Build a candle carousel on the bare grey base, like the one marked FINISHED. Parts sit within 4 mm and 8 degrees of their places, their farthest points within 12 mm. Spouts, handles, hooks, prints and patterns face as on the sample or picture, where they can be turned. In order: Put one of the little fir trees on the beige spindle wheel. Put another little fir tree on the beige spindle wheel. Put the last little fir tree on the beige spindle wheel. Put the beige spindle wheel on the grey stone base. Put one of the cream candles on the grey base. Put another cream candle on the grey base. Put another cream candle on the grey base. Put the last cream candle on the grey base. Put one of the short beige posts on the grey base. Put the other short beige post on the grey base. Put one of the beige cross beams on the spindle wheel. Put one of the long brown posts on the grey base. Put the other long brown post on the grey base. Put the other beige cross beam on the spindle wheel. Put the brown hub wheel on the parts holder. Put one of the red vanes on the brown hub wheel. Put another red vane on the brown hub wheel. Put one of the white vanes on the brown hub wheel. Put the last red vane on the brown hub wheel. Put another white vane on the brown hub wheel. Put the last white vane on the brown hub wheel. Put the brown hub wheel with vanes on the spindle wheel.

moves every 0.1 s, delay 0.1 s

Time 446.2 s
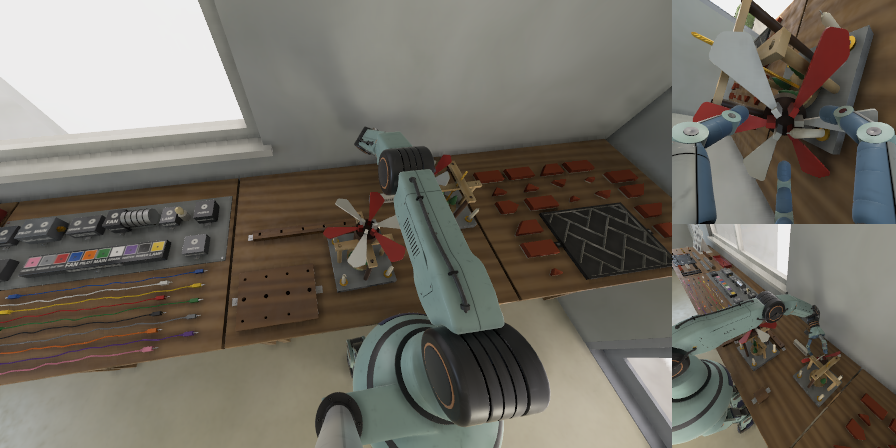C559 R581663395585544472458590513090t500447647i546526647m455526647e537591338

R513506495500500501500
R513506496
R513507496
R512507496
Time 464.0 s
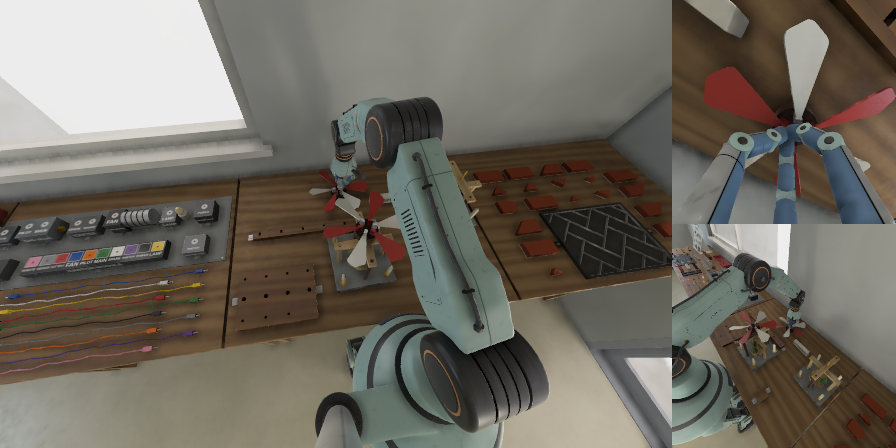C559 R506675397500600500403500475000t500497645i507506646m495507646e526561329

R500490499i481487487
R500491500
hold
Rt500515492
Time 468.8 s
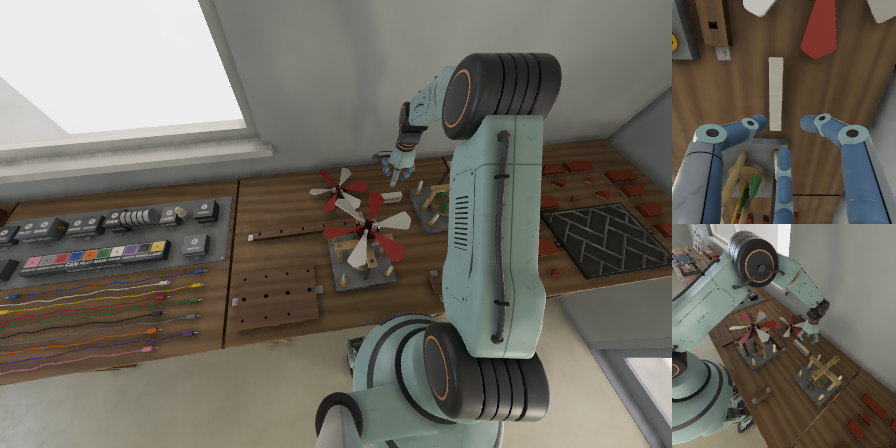C559 R556659392500600500545500589044t500470647i526515647m474515646e552543322

R528499504500533500500
R531499505500533500500
R534499505500533500500
R535499505500530500500
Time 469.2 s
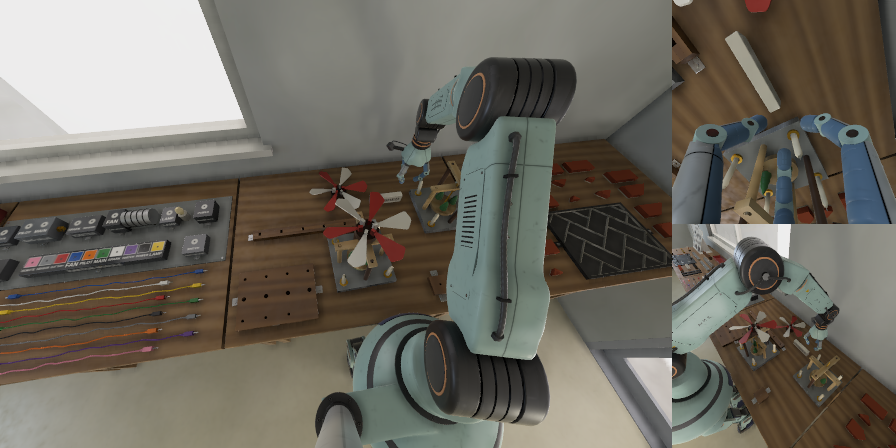C559 R568659394500600500579500562044t500470647i526515647m474515646e557544323

R534499505500525500500
R526500504500516500500
R516501503500508500500
R507501501
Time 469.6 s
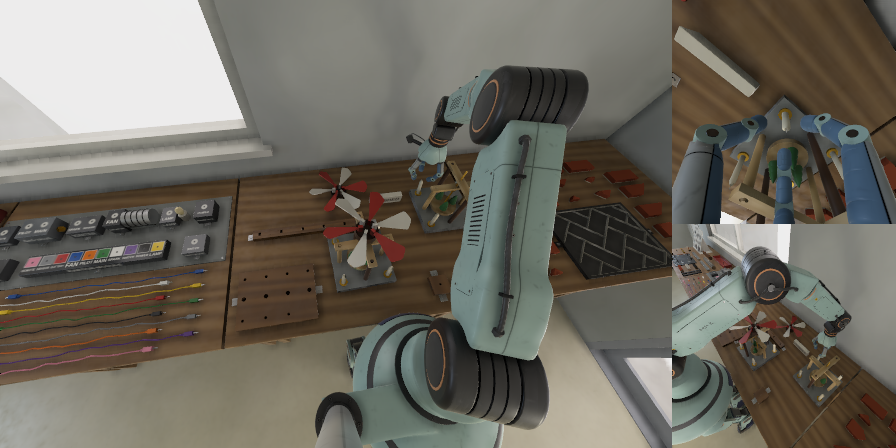C559 R581659396500600500594500533044t500470647i526515647m474515646e565548324

R502501500500501499500
hold
hold
R501506500t500507500i494496500m505497500
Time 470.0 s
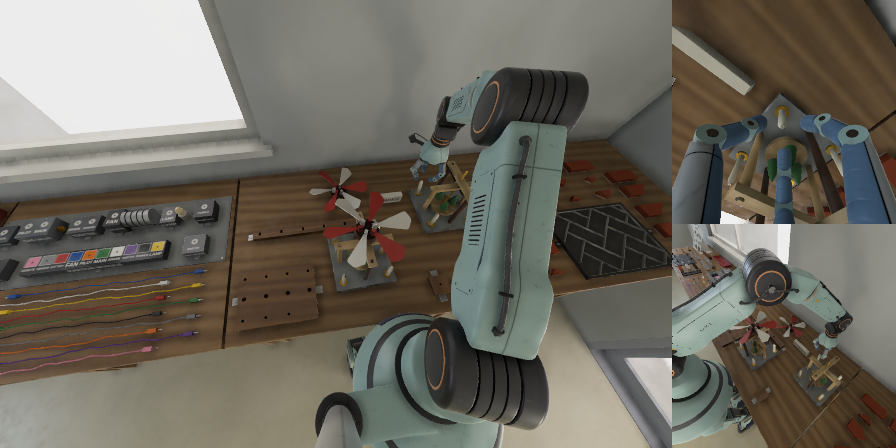C559 R582659396500600500595500532044t500470647i526515647m474515646e565548324

R502513499t500512500i490494500m509494500
R503522498t500512500i490494500m509494500
R503527497t500513500i489494500m510494500
R502525497t500505500i495497500m509495500
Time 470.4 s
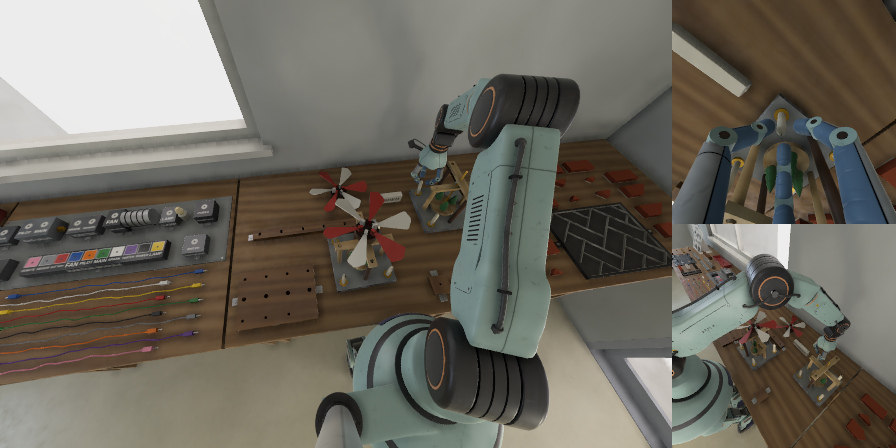C559 R583666395500600500595500532024t500481647i517510647m482510646e566551325

R501517498t500505500i495497500m504498500
R500509499t500501500i499499500m502499500
R500503500t500505498i494496497m504498497
Rt500508495i490494494m509495494
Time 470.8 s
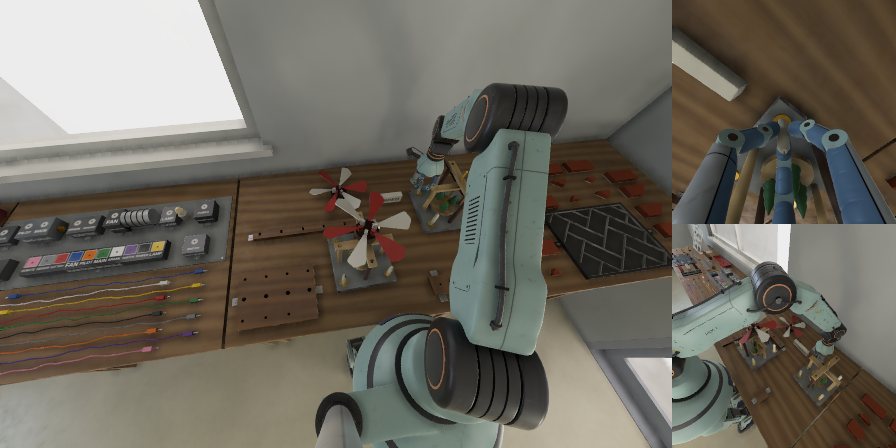C559 R583672395500600500595500532011t500486647i511507647m488507646e567555327

Rt500507496i492496495m507496495
Rt500508496i492496495m508495495
Rt500509496i491495495m510493495
Ri490494494m511493494
hold
Rt500509495
R501500499
R501502498
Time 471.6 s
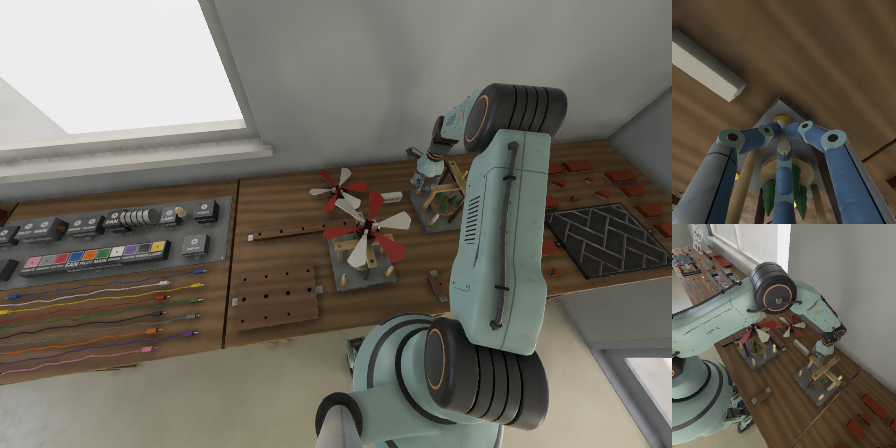C559 R583672395500600500595500532008t500488646i509506645m489507645e567555327

R501502498
R501503498500500501500
R501504498t500510495i488494493m512491492
R502504497t500512494i487493492m514490491
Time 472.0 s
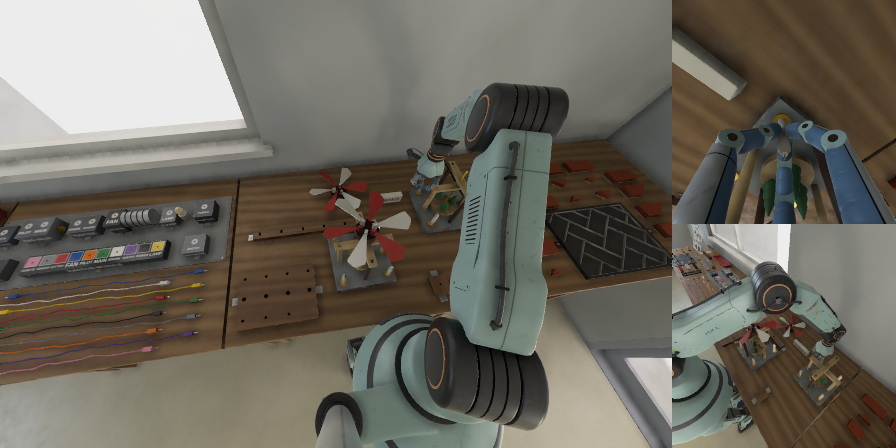C559 R583673394500600501595500532008t500488645i509505645m489507645e567555327

R501505498t500513493i485492491m516489490
R500506499
R500506499
hold
